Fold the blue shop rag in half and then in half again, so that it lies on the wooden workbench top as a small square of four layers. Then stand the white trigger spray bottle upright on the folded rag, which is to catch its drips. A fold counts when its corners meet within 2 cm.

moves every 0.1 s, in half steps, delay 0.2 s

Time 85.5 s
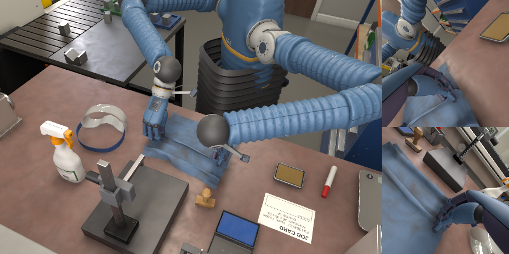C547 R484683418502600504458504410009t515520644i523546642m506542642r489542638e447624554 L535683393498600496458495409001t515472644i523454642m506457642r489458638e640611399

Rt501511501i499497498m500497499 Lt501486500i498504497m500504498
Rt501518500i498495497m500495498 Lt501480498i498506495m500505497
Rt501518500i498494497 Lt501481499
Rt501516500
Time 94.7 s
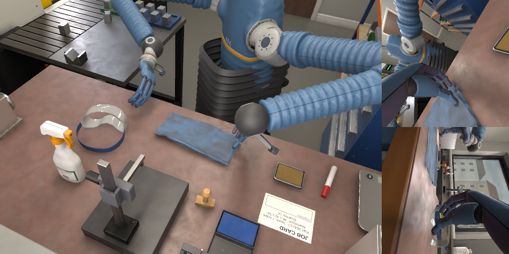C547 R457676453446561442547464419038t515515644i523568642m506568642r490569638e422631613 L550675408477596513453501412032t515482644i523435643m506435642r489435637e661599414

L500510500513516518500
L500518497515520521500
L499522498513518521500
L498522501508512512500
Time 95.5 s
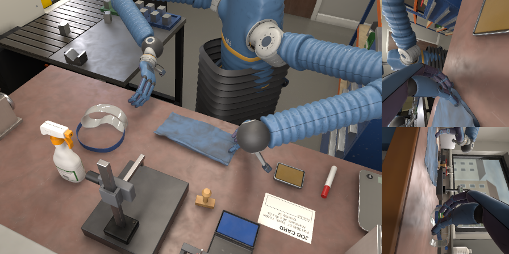C547 R457676453446561442547464419038t515515644i523568642m506568642r490569638e422631613 L548682408466590528440502420032t515482644i523435643m506435642r489435637e662608411

hold
hold
L501504504498498501500t500504500i500495500m500497500r500496500
L504504507498494501500t500509499i501491500m500493500r500493500
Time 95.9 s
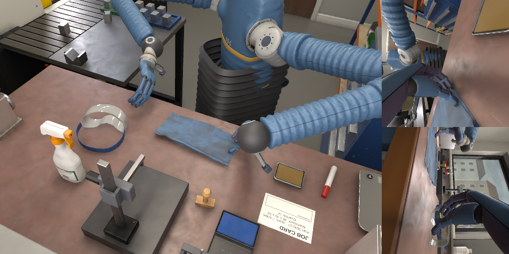C547 R457676453446561442547464419038t515515644i523568642m506568642r490569638e422631613 L549683408466590528440502420032t515482644i523436642m506435642r489435637e662607411

L502502509498494501500t501513499i501485500m500490500r500490500
L503500510500494500500t502517498i501480501m500489500r500489500
L503502510500494500500t502516498i501480501m500492500
L503502510500494500500t502512498i501484501
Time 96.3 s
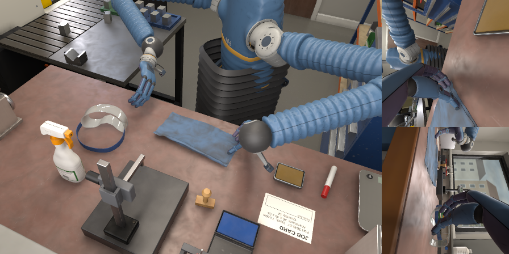C547 R457676453446561442547464419038t515515644i523568642m506568642r490569638e422631613 L549683408465590526443502418048t514491644i523429641m506427642r489426637e663606412

L503500510i501488501e503508497
L503500510498496501500t500495501i501500501m500502500r500502500e509518498
L502500509498496501500t500486503i500509500m500504499r500505500e507522496
L503502510500496500500t500479504i500514500m500505499e506522495
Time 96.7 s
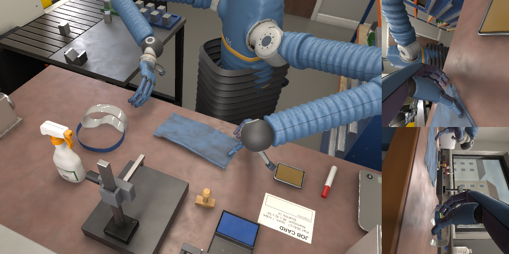C547 R457676453446561442547464419038t515515644i523568642m506568642r490569638e422631613 L549683410464590526446502416072t516505642i523414641m506421642r489420637e664605413

L501502510e505514496
L501502510497496500500t501488502i500509500m500504500r500503500e502506499
Lt502494500m500504500r500506500
Lt502497500r500506500
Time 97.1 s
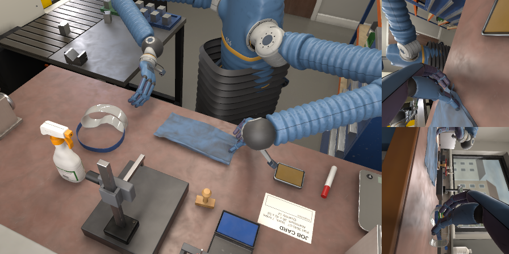C547 R457676453446561442547464419038t515515644i523568642m506568642r490569638e422631613 L550683411463590525448502415048t513489645i522427641m506426641r489425637e667608414

Lt502499500m500503501r500506500
Li501502501m500503501r500504500
Lt502500500i501501501r500503500
L500502503500500500500t502501500r500502500
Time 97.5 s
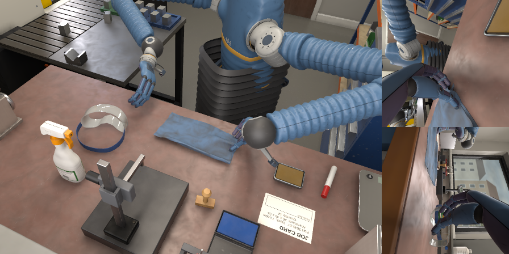C547 R457676453446561442547464419038t515515644i523568642m506568642r490569638e422631613 L550683411463590524448501414042t513487645i522429641m506430642r489432637e667608414

Lr500502500
L501496502t501491501i500506499m500503499
L503484500t502476501i499513497m500507498
L504474502500502500500t503461498i498520494m499511496r500501500
L506468500500506500500t502465496i498518495m499512497r500504500
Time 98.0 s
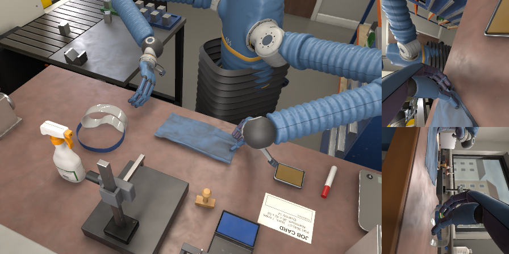C547 R457676453446561442546464419038t515515644i523568642m506568642r490569638e422631613 L550683411463590524448502414036t514484645i523433641m506433642r489436637e667608414

L504470499502508499500t501480497i499512498m500511499r500507500
L499478496502510499500t499520500i502496504m501499503r500504500
L496488495502510499500
L496494495502508499500i501495503
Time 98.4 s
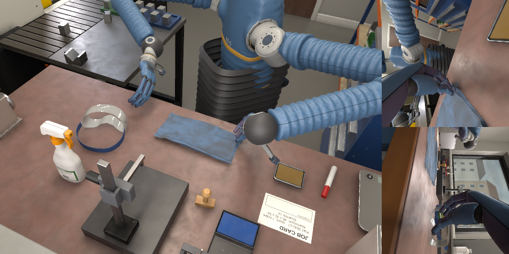C547 R457675453446561442547464419038t515515644i523568642m506568642r490569638e422631613 L551677411465590526445503417000t515456644i522446639m506446639r489441637e667608414

Lm500498501
hold
hold
L502504509500496500500
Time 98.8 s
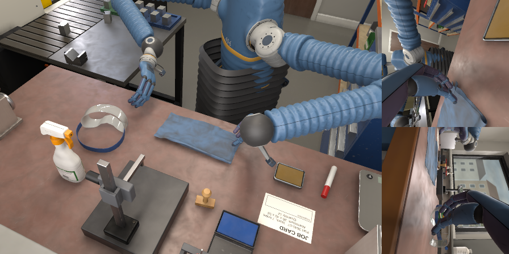C547 R457676453446561442547464419038t515515644i523568642m506568642r490569638e422631613 L550677410467590529441504419019t515475644i523442642m506442642r489441637e665610412

L505520515502492499500
L506526516502492499500
L503524510
L501518504500498500500
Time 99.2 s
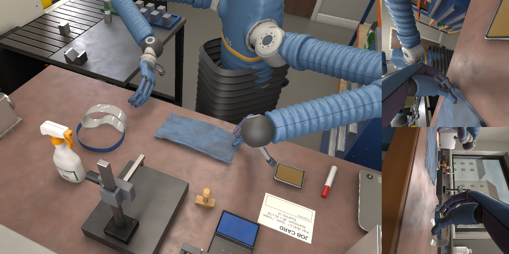C547 R457676453446561442546464419038t515515644i523568642m506568642r490569638e422631613 L551680411466590528444505417019t515475644i523442642m506441642r489441637e666610413

L500512503
L503506503
hold
L501506502t501500500i501499501
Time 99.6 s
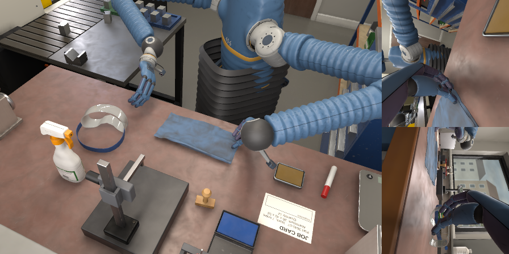C547 R457675453446561442547464419038t515515644i523568642m506568642r490569638e422631613 L551683412466590528445505417019t514475644i522442642m506441642r489441637e666610413

Lt502500500
hold
Lt500512500
Lt499523498
Lt499523498
hold
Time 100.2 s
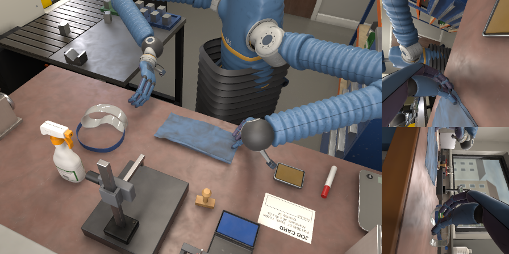C547 R457676453446561442546464419038t515515644i523568642m506568642r490569638e422631613 L551683412466590528445505416023t513480644i522442642m506441642r489441637e666610413

hold
hold
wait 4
L501494502
L498480501
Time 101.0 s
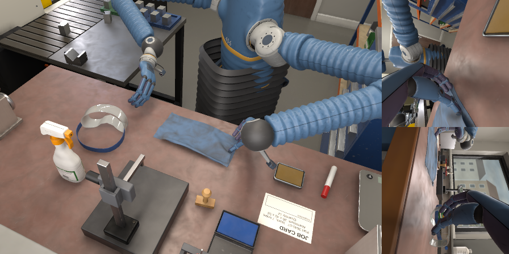C547 R457676453446561442547464419038t515515644i523568642m506568642r490569638e422631613 L551683412466590528445505417041t512498643i522443641m506441642r489441637e666610413

L495462504
L495452507
L498464507
hold
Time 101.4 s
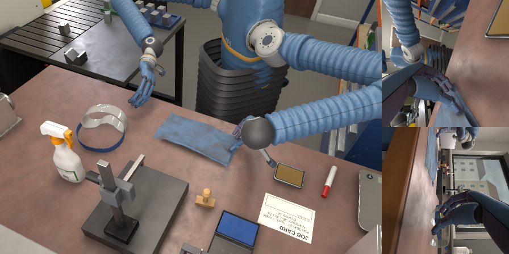C547 R457676453446561442547464419038t515515644i523568642m506568642r490569638e422631613 L550680412466590528445505417042t513499643i523441643m506441642r489441637e666610413

L500494503
hold
hold
hold
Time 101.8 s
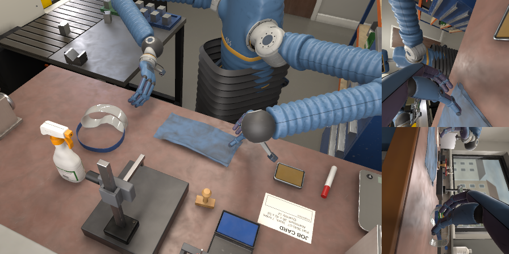C547 R457676453446561442547464419038t515515644i523568642m506568642r490569638e422631613 L550676412466590528445505417042t513499643i523441643m506441642r489441637e667610413

R507478505505506493500 L493496492492498497500t502498500i500490499m500490500r500490500e487498490
R512458505510514487500 L486496483485496492500t502495501i500490500
R518432506516520479500 L481496474478492487500t502492501
R519420507522526473500 L475498468474490485500t501490501i500498500
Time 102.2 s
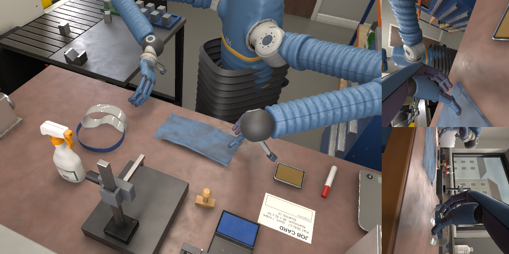C547 R458673454446564445543465417038t515515644i523568642m506568642r490569638e422629612 L549675411467591524446503416046t514497643i523437642m506436642r489436637e666609413

R522412507524530469500 L473496465471490485500t501497501i500502499m500501500
R522420507524530469500 L473496468471492485500t500487502i499509498m500505499
R519430507524530469500 L473496468471492485500t500498500i500499500m499500500e456518470
R516436507524530469500 L471498467470490484500t500495500i500501500m499500500e454520468
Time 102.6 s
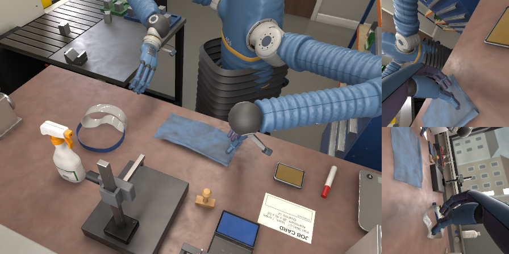C547 R462659455452581466519472406038t515515644i523568642m506568642r490569638e429606607 L544676403476597505451492413041t515489644i523433642m506432642r489431637e660610408

R515446505525530468500 L470500465472490482500t500503499i500495501m500497501e450532464
R515452505524530469500 L470502462474490485500
R515462505524530469500 L476512463481494490500
R512464505524528469500 L483516467
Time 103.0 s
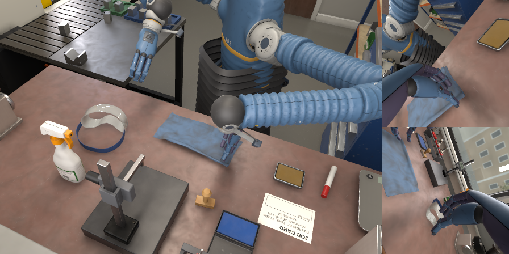C547 R466647457468594490493487401038t515515644i523568642m506568642r490569638e437590602 L538676394489598483455480413036t515484645i523434642m506432642r489431637e651614402

R512466505524528469500 L489514478496500498500
R511470507524530469500 L495512485
R510472505521526472500 L498510491
R507476505517522477500 L498508494
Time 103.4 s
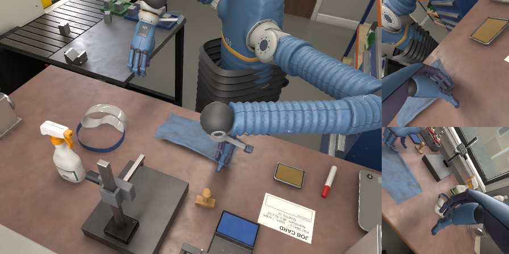C547 R470641459491599511472508405038t515515644i523568642m506568642r490569638e441587595 L535680387493597477456476413038t515485644i523432642m506432642r489431637e645622397

R505482506514518483500 L497504497
R504488505511512488500 L499504498
R504492502505506493500 Li501499501
Li501498501
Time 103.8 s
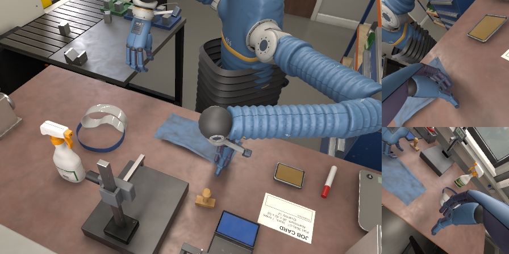C547 R472637460510597523460525412038t515515644i523568642m506568642r490569638e443586590 L534682385493597477456476413038t515485644i523433642m506432642r489431637e643624396

hold
hold
L501484502i500497501m500498501e498478504
Re506496492 L500466503498498501500i500496501e497454508
L495450515501484502500i500498500m500499500e497460508
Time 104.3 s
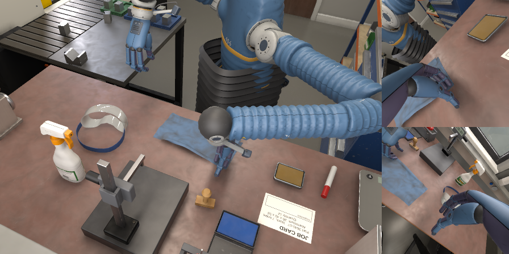C547 R472637460512596524459527413038t515515644i523568642m506568642r490569638e444587589 L534682385493597477456476413038t515486644i523434642m506433642r489431637e643625396

L489444528504470505500i500501500m500501500e500478506
L483458536507456505500e501488504
L481476540507448505500e507494505
L480488541507444505500e510510502
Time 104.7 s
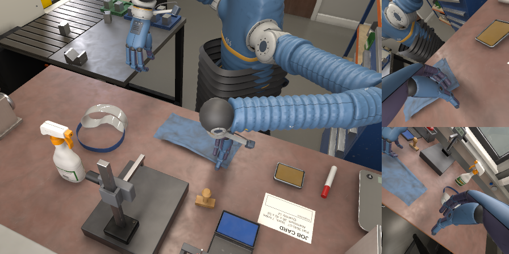C547 R472636460512596524459527413038t515515644i523568642m506568642r490569638e444585589 L533674387494597477466477409040t515486644i523430642m506431642r489431637e644616398

L480492544508444506500e514508504
L480494544510444505500e515494508
L480492544510444505500e515478514
L480496544508444506500e516472518
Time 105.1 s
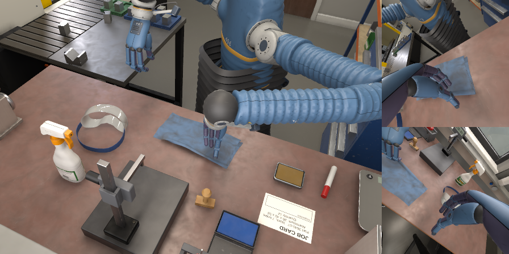C547 R472637460512596524459527413038t515515644i523568642m506568642r490569638e444586589 L529671396500598481505481402039t515486644i523432643m506432642r489431637e646614400

L478494542508444506500e517468520
L480494544508444506500e517464523
L481496543507444505500e515460524
L481496543507444505500e513456528
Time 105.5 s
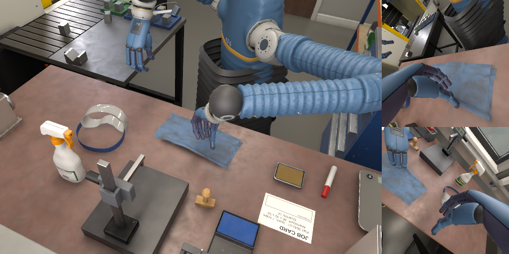C547 R472637460512596524459527413038t515515644i523568642m506568642r490569638e444585589 L524671405503599488545488411039t515486644i523432643m506432642r489431637e650607404

L481498543508446506500e510452531
L483502538508452506500e506452529
L488506532507460505500
L493518522503472503500
